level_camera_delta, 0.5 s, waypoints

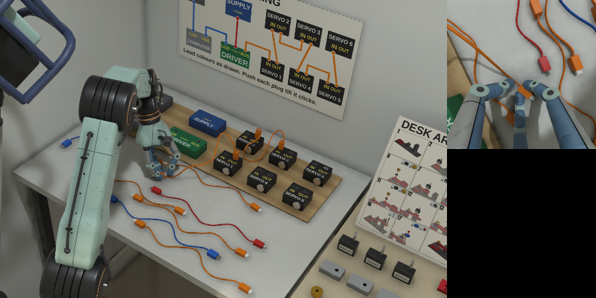R -110 1133 1257, 21 94 -28, -98 20 -7, 16, tips 0 -22 147, 11 5 149, -13 3 147. Base. Camera 1152, 3 64 77, 100 -5 0

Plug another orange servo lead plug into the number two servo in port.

R503500500474465496485t500500500i491497497m503502500
